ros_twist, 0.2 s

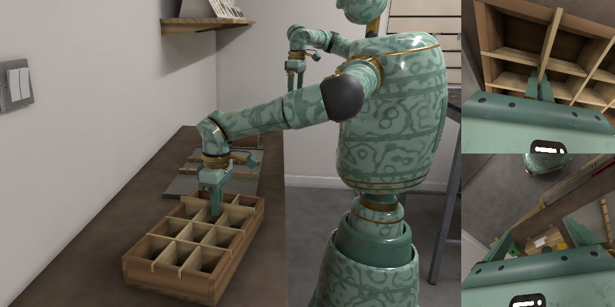R 376 -167 248, 0 0 -100, 0 100 0, 110. L 340 558 57, 1 0 -100, -13 99 0, 5. Base. Camera -68 1288 497, 43 -84 -33, -89 -45 0

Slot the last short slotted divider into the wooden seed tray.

right_twist: {linear: {x: 0.000, y: 0.000, z: 0.000}, angular: {x: 0.00, y: 0.00, z: 0.00}}
right_gripper: {position: 0.110}
left_twist: {linear: {x: -0.001, y: -0.001, z: -0.014}, angular: {x: 0.00, y: 0.00, z: 0.00}}
left_gripper: {position: 0.000}
cmd_vel: {linear: {x: 0.000, y: 0.000}, angular: {z: 0.00}}
